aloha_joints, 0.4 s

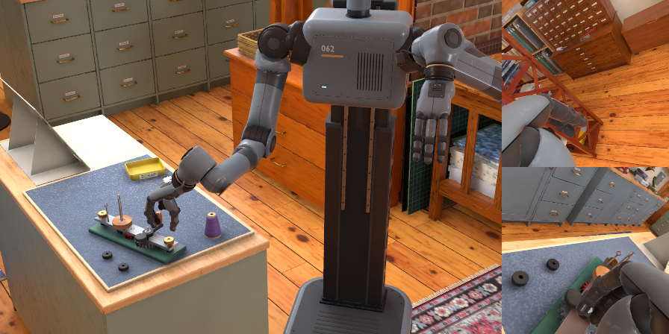R joints 12 8 6 91 -31 -104 90, 503 -437 115, 2 -1 -100, -20 -98 1, 38, tips 17 20 124, 26 74 125, 6 74 124, -13 40 67. L joints 44 64 -19 128 59 -98 53, 565 219 442, 0 1 -100, -100 1 0, 96, tips 17 13 122, 29 -106 123, 6 -107 125, -18 -107 121. Torso joints 719. Base. Camera 1977 253 1094, -85 -26 -45, -27 96 -3
[0.770, 1.125, -0.325, 2.228, 1.035, -1.716, 0.921, 1.00, 0.017, 0.013, 0.122, 0.029, -0.106, 0.123, 0.006, -0.107, 0.125, -0.018, -0.107, 0.121, 0.205, 0.140, 0.107, 1.585, -0.542, -1.818, 1.578, 0.39, 0.017, 0.020, 0.124, 0.026, 0.074, 0.125, 0.006, 0.074, 0.124, -0.013, 0.040, 0.067, 0.719, 0.000, 0.000, 0.000]

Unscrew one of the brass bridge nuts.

[0.768, 1.126, -0.323, 2.229, 1.036, -1.715, 0.921, 1.00, 0.017, 0.013, 0.122, 0.029, -0.106, 0.123, 0.006, -0.107, 0.125, -0.018, -0.107, 0.121, 0.221, 0.106, 0.111, 1.510, -0.565, -1.821, 1.673, 0.39, 0.017, 0.020, 0.124, 0.026, 0.074, 0.125, 0.006, 0.074, 0.124, -0.013, 0.040, 0.067, 0.719, 0.000, 0.000, 0.000]
